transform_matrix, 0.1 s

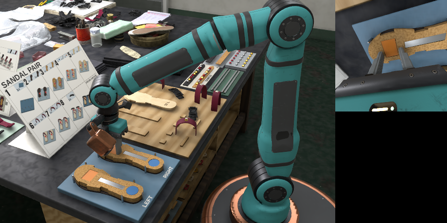R 558 247 52, 0 -1 -100, -100 2 0, 39. Camera -9 988 805, 36 -75 -55, -90 -43 -1
matrix: -0.016 -1.000 -0.004 0.558 -1.000 0.016 -0.007 0.247 0.007 0.003 -1.000 0.052; gripper: 0.039

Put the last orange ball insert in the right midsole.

matrix: -0.016 -1.000 -0.004 0.558 -1.000 0.016 -0.006 0.248 0.006 0.003 -1.000 0.062
